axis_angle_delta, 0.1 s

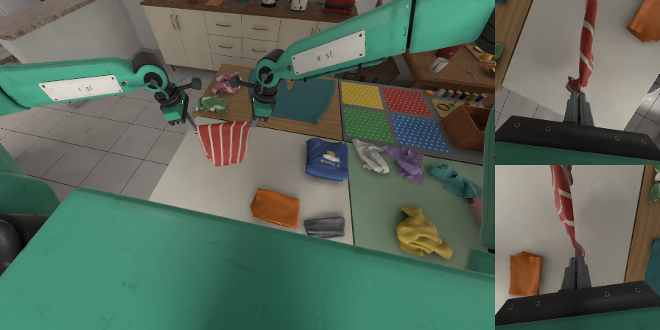R 563 89 1073, 3 23 -97, 96 25 9, 2. L 505 301 1071, 13 -18 -97, -96 -25 -9, 2. Base. Head 12 58. Camera 123 17 1503, 51 11 -85, 21 -98 0

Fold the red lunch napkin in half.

right position: -1.9 -0.6 0.8; rotation: -0.14 -0.99 0.06 0.7; gripper: 0.0
left position: -1.9 -0.4 0.8; rotation: 0.66 -0.75 0.04 0.7; gripper: 0.0
base: 0.0 0.0 0.0
